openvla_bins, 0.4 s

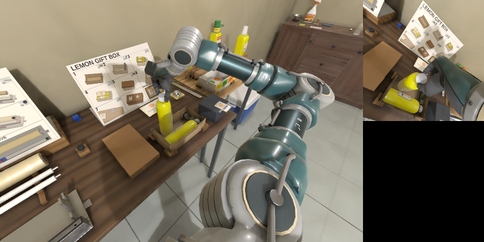R -69 -90 556, 1 70 71, -70 -50 51, 12, tips 16 27 124, 15 65 125, 7 45 63, -10 43 56, -22 42 51. Base. Head -56 45. Camera 560, 0 -70 -71

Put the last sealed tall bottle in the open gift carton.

130 140 144 128 128 128 0 128 128 128 128 128 128 128 128 128 128 128 128 128 128 128 128 128 128 128 128
